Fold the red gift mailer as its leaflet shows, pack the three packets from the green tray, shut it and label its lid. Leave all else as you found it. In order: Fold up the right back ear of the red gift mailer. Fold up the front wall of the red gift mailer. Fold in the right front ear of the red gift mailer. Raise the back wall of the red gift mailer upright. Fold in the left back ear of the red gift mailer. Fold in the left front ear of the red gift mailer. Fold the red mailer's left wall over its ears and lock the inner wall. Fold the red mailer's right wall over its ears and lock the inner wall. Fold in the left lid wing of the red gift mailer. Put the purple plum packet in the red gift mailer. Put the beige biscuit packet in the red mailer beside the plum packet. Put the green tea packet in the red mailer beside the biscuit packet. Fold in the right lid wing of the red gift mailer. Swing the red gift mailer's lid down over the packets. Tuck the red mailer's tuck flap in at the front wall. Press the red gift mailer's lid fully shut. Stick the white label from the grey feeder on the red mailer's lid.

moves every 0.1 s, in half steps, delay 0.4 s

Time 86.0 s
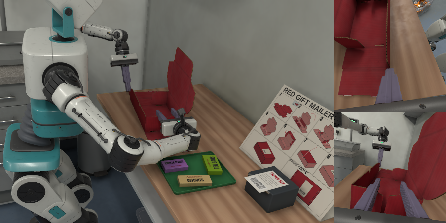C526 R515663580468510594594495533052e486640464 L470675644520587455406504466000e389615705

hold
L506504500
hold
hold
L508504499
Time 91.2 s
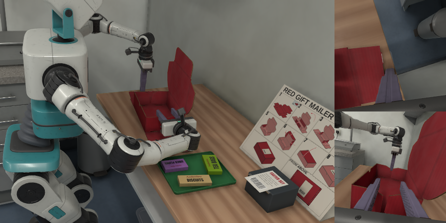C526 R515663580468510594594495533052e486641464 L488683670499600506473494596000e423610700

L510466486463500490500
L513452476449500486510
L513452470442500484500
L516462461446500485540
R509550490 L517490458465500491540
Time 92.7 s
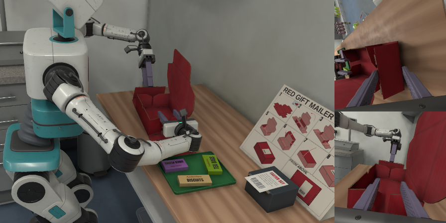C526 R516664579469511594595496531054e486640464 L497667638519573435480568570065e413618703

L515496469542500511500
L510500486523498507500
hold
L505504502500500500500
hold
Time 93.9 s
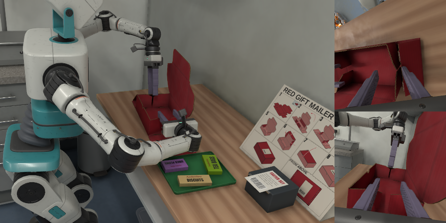C526 R516664579469511595595495531054e485640464 L501665624510594467474534590062e436605692

R510544473 L479498581491500499500e434512529
R510546473 L479504581491500499460e436514524
R510546473 L481516579491500499460
R510548473 L482528576493500498460
L486548562496500499460
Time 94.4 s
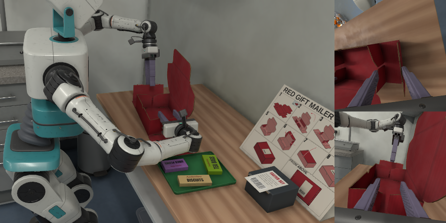C526 R517664578469511595595496531052e485640463 L496662644511592462474539588062e421607700

L491562548498500501478
L496546525
L501518508500500500500
hold
hold
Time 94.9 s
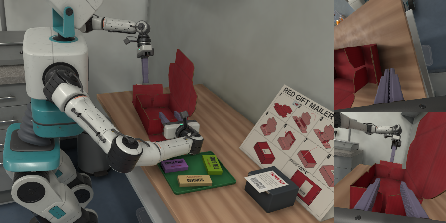C526 R518663575470510595595496531052e484639462 L491671663513589456475545586000e409613704

hold
hold
L504500499
L503500497
hold
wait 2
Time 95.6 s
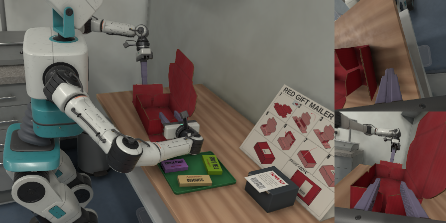C526 R518663575470510595595496531052e484639462 L490673664513589456475546586000e408613704

L508506487500500500523
R504552488 L512510473500500500540
R505554490 L514512466501500502540
L514510468498500501540
L514506468493500498540
R504554488490502501500 L515498465483500495540
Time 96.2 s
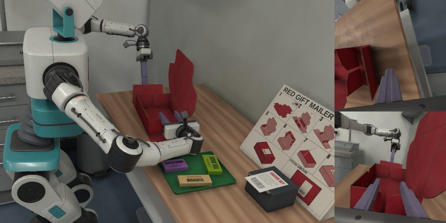C526 R518663575470510595595496531052e484639462 L491674661513589456475546586000e409614704

L516496461470500491524
L515496459458500489507e482518504
R505554490 L515496459451500487500
L517494458451500487500
L517492458460500488500
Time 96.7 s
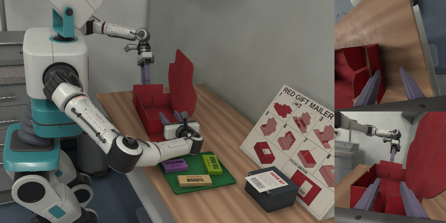C526 R518663575470510595595496531052e484639462 L494674652515584449477554581062e410616703

L517490458469500490493e494550496
L515488463481500494500e498548494
L514488468e505520496
L515484465508500504500
L515486457517500507500
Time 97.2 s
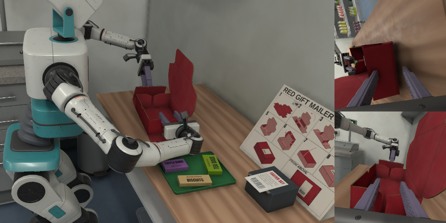C526 R518663575470510595595496531052e484640462 L497671640524553419486585551064e408625703

L513488459527500510500
L513490457534502512503
L515496452536502513500
L517500445536500511504
L516504450536500511500
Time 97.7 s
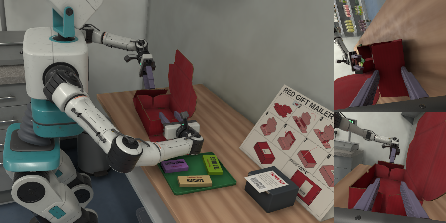C526 R518664575470510595595496531054e484639462 L499667633523562425482578560058e412624703

L515500457536500511500
L515504457534500512500e578454456
L514504461533500510500
L513504470521500505500
L509506484
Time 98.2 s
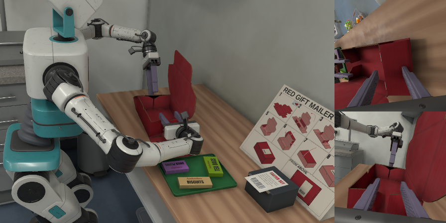C526 R518664575470511595595496531054e484640462 L502665623514587452475550583062e431614696

hold
hold
R504550486 L499488515
R505550483 L491472541496500499497
R506550481 L484474565
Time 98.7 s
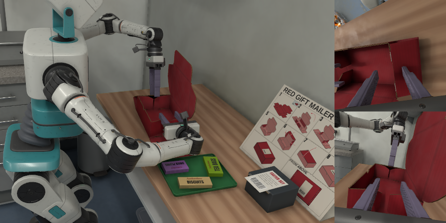C526 R518664575470511595595496531054e484640462 L503665619509594469473533591063e441607689

R507550478 L482486572496500499493
R509550476 L483498574495500498500
R508550474 L483506574493500498496
R510552473 L482510572494500500500
R508552474 L482514572494500500495e442512522
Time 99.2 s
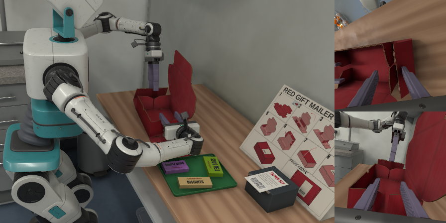C526 R518664575470510595595495531053e484640462 L500660628510594466474535590055e432607695

L484516571493500498500e447510518
R506554481 L484524569493500498500e450512513
Re499504498 L487540560496498499500
L493552541496498499500
L503556508494500500500
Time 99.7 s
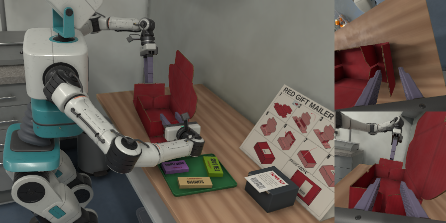C526 R519664572470510595595496530052e483639461 L494661648512591460475542587046e416612702

L511558477494500500500
L517540458496500499500
L517522456495500498503
L516506461483500495500
L514498461470500493504
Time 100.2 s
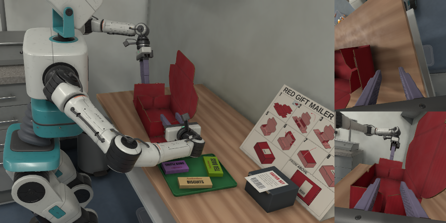C526 R519664572470510595595495530052e484639461 L491673658514588454475548584046e410616704

L518494456463500490500
L522496446462500488500
L519498451463500490500
L515502463465500491500
L512502479479500495500
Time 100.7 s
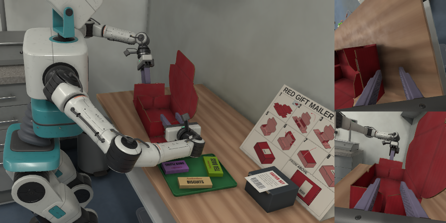C526 R519664572470510595595495530052e484639461 L495676647518578440478562575048e410620703

hold
L505504496500500500500
hold
hold
L511496482496500499511
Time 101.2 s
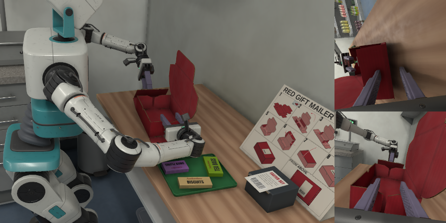C526 R519664572470510595595496530052e484638461 L498675638523557421484582555050e409626703

L514488466491500499500
L515482463493500498500
L512478468498500501509
L512474473508500504500
L511476477517500505500
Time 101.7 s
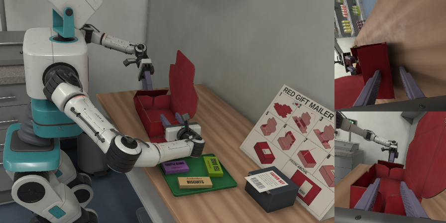C526 R519664572470510595595496530053e484638461 L499674635524554419485584552050e410627703

L512480475526500508500
L513488470534500512500
L514494466541500513500e564452482
L516498461541500513503e573446473
L516500461538500512500
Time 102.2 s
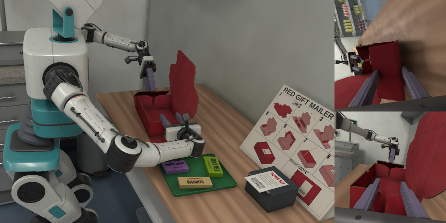C526 R519664571470510595595496531052e484638461 L500667628523563425482578560059e415622702

L516502461536500513500
L515502465536500511500
L514502472533500510500
L509500484521500505500
hold
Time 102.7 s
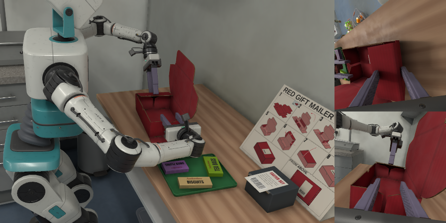C526 R519664572470510595595496531052e484639461 L503666619515585450476553582062e434609694

hold
hold
hold
L508516499519500506497
L509530501536500513500
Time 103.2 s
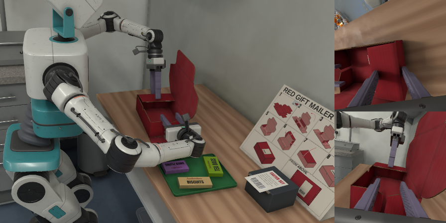C526 R519664571470510595595495531052e484639461 L504665614510594467474534590062e443604687

L507540502541500513493
L504544505535500509484
L502552506523500507500
L503556501515500506490e521508476
L501548508505500502490e507512495
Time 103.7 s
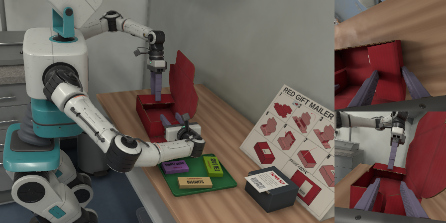C526 R519664572470510595595495531052e484638461 L505669615505599483472517595057e451600678

L501540508498500501490e497516510
L498526513498500501490e492510513
L498516511501500502490
L498514513501500502490
L498512513501500504490
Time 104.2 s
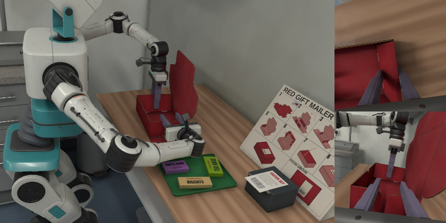C526 R519664572470510595595495531052e484638461 L504678618500600501472499596030e455600674

L499512511505500502490
L499512511505500502490
L499512509506500504490
L501512508506500504490
L500512506505500502491
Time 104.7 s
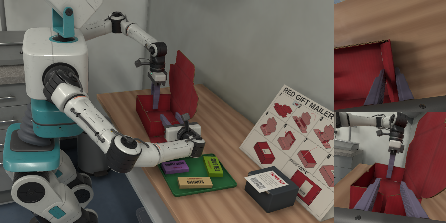C526 R519664571470510595595495530052e484639461 L504679619502600498472503596022e453601676

L501512504505500502492
L501512502503500503493
R503548490 L502512499501500502495
R503522490 L502508499501500502495
R501490491490500501497 L504504499
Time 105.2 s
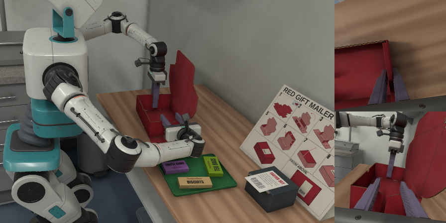C526 R519664571470510595595495530052e484638461 L503679620501600500472501596010e453600676

R490452497494500502497
R477422508498500494486
R472432518496498470500
R471458527494498447482
R470480536493496437500
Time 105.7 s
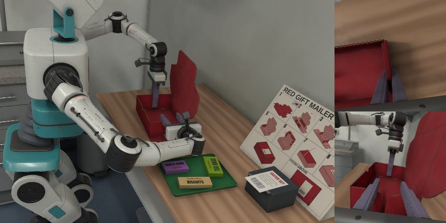C526 R519661571470514595595498530055e483635459 L504679620501600501472500596009e454600675

R468494543492492433473
R468506547490488434500 L498504501
R468512547489488436492
R468514547487484437500e526474521
R468514547485482438493
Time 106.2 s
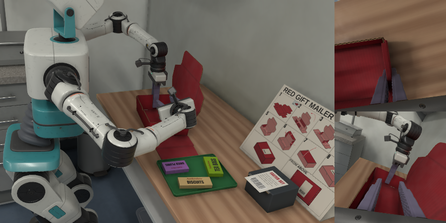C526 R511648578477529593587463533024e481628455 L504679620501600500472500596009e454600675

R470512547485480438500
R469512545483478440493
R469512545480474441500
R469512545478472442500
R471514546478470444500
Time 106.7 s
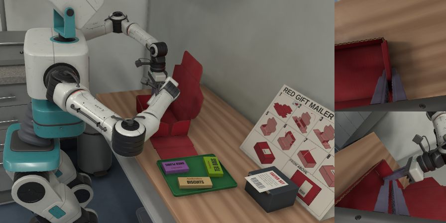C526 R501651592490553584540424552007e489622463 L504679620501600500472500596009e454600676

R474518547477470447500
R480522551477470451500
R486528551477472459500e528462598
R493530547485482476500
R499528539
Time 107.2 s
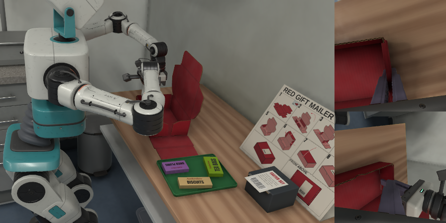C526 R493654603501569572488428569000e501613483 L504679620501600500472500596009e453600676

R500528523
R501528508
R499528503 L500512500
R500536500 L500522500
R500548500 L500530500
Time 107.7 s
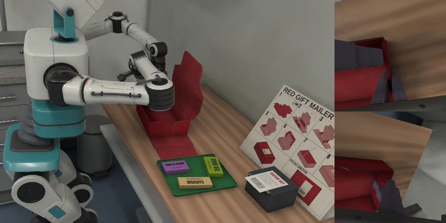C526 R491661616508577563460445573000e506609501 L504679620501600500472500596009e453600676

R500558500 L500538500
R501560502 L499540498
hold
hold
R501520497 L499530498
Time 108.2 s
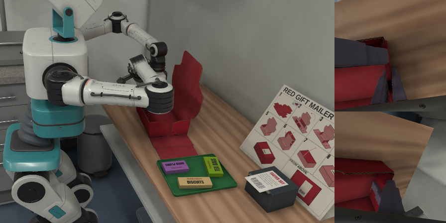C526 R491663616509574566459442570000e506612500 L504679620501600500472500596009e454601676

R505484490 L501522497
R516460461491500505500 L499514498
R530448428494500506500 L500506500
R541468405492500507500 L498506511
R546486400492500507500e467496404 L493506522
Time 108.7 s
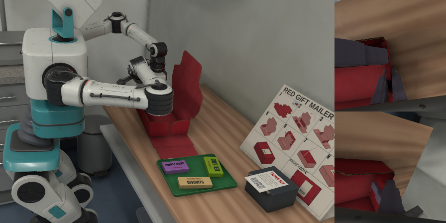C526 R491662615507577564460444572000e506610500 L504679620501600501472499596009e454601675

R550498394493500509500e459502406 L491506530
R555504390491500510500 L491506530
R557508385491500510500 L490506531
R557508385491502510500 L491506530
R557506385491502510500 L495506521494500500500
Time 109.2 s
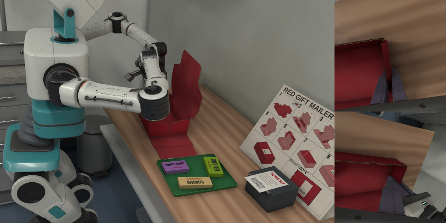C526 R500654594503580560463445575000e498608476 L503679623501600500472500596009e451601678

R556508387490500508500 L498506511489500498500
R554512392490500508500 L498506507487500498500
R549518398492502507500e471504472 L498506505487500498500
R544526402492502507500e475502477 L499508504484498497500
R540536408492500507500e481504483 L499508504486498496500
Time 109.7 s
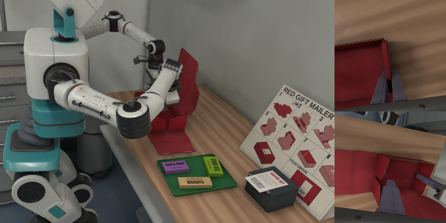C526 R515656562496584554469448579000e486612458 L501679629502600497472503596009e446602684

R531558430490500508500 L499508503491498499500
R523576456490502508500
R507572491493502505500
R497552516494502502500 L498508501501500502500
R495526521 L500508500506500504500
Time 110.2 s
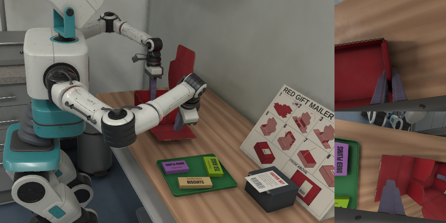C526 R527662536490587548472451583000e480614453 L501679630505599484472517595009e440605689

R497508516 L500508500513500506500
R498502513500500500500 L499510498515500507500
R497500516 L500510500515500506500
R495500521 L500514500513500506500
R493498523500500500540 L499518498510500505500
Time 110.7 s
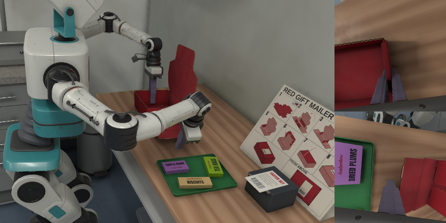C526 R528676535487589544475455586000e482617455 L501679630505599488472513595009e443604687

R492490532500500500540
R489484542505498502540
R487488547527498510540
R486498545550500515540
R485504550556500516524
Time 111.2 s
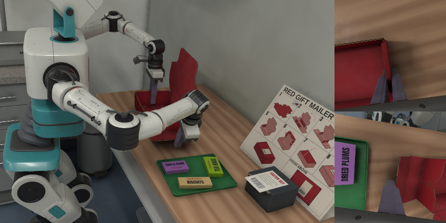C526 R527675539488589543475455586000e484616456 L501679629501600501472499596009e448601682

R486506551550500515500
R491506535530500509500
hold
hold
hold
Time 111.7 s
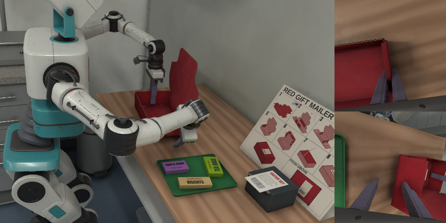C526 R523674552479566572482424563061e481623454 L501679629501600501472500596009e448601682

R495500521510500503500e503502503
R490498537519500506500e504510505
R487490541515500506500e506506506
R489480536505500502496 Le500502500
R491474530493498498500
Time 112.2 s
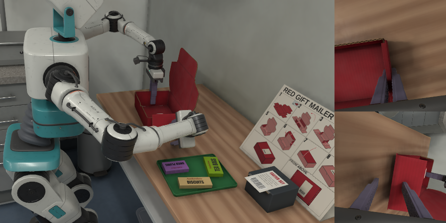C526 R523674554478561576483421558061e481624454 L501679629501600501472500596009e448601682

R492474526483498495500
R492480526472500493500
R493488528465500491500
R492494532460500488500
R492498537460500488504
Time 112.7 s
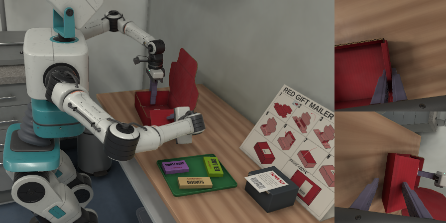C526 R520669563477556579484417554057e484623457 L501679629501600501472500596009e448601682

R492498539461500490500
R492498537463500490500
R492500532464500489500
R495502527464500489497 L500518500498500501519
R497514516462500488500e527452584 L499512498
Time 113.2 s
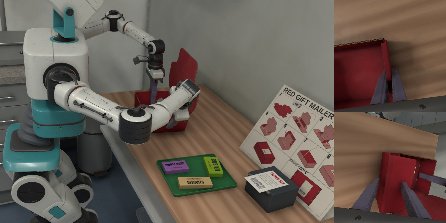C526 R517666572484583553477445580057e494613469 L501679629501600501472500596009e448601682

R502526506460500488493e521460579 L499504498
R503536497463500490500 L499502498
R502540493467500490484 L502488499500500500500
R501546491477500493500 L500454500
R503550490483500495483 L501414497
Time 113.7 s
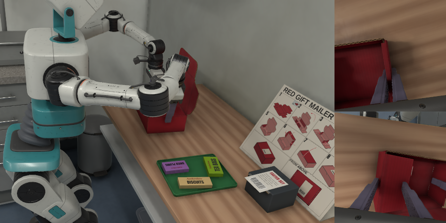C526 R516668578493597524473476593061e503602491 L501680629500600500472500596023e448601682

R503542484 L498400482
R503532484498500501471 L496410457497500497488
R504520482 L496442417483502487500e495474493
R504518480 L497474387468506475480e491496505
R504516482 L498492378464508468500e490512514
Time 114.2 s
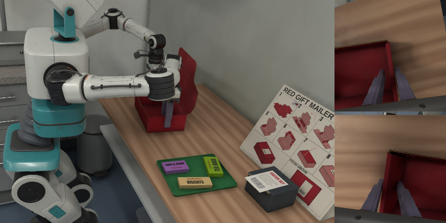C526 R517679575500600500472500596030e505602502 L501665628500600500472500596028e447594681

R502512489 L497496376464508468495e496518512
R502512489 L496496379464506470500
R501512491498500501500 L499496382464506470500
L512510388466506469500
L525524394470506474500
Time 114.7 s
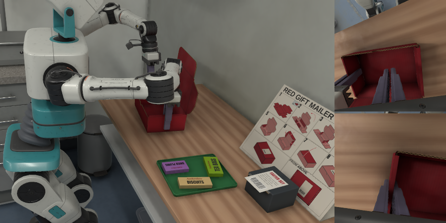C526 R517679573500600501472499596008e505603499 L499656603519596479479525594000e446593681

L526530417482504485500
L522530448492502494500e531518468
L514520474
hold
hold
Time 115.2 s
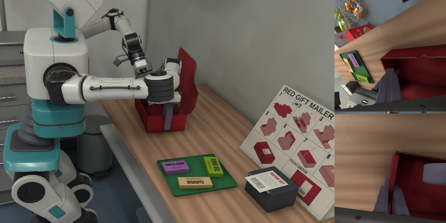C526 R518679573500600500472500596008e505602499 L502658574539579452493554584000e453601676

hold
hold
hold
L500500500
hold
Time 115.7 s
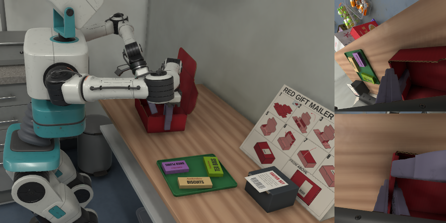C526 R518679573500600500472500596008e505602499 L504661569540577450495556583000e455601674

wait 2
R499508498 L501512502
R498506501 L501524502
R498512501 L500530500
R498522501 L500536500
R498530501 L500548500
R498538501 L501558502
R498538501 L500558500
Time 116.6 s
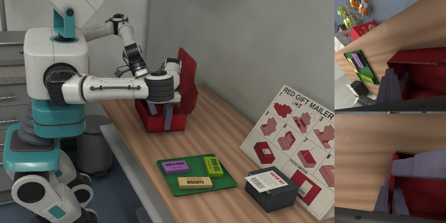C526 R518679573501600500472500596008e505602499 L504663569541576450495557582000e455603675

hold
hold
hold
R498532501 L501516504
R498528501 L502480512509500507510
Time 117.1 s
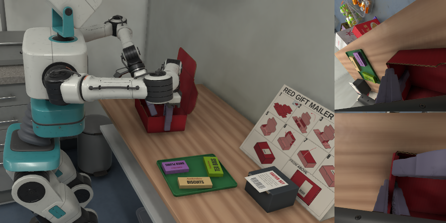C526 R518679573500600500472500596009e505603499 L504663569543574448497559581000e454605676

R497526499 L499452539506500504508
R497524499 L490444575503500501514
L488468599e424488569
L493490608500500500516
L496500616
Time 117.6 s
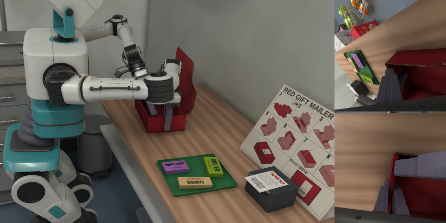C526 R518679573501600500472500596009e505603499 L504660571541576450495557582000e452601678

L495504620499498503506
L497504613489490506500
L497504602478480510505
L499502589464470517500
L498498579453464523505
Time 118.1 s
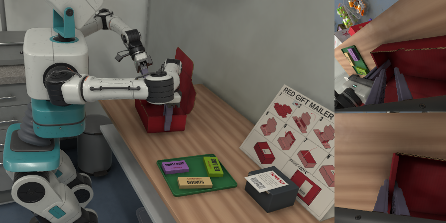C526 R518679573501600500472500596009e505603499 L501654599541576450495557582028e428605696

L498496575448462527500
L496496573447464529505
L493494572445468532500
L491492573445470532505
L494490574444474534500
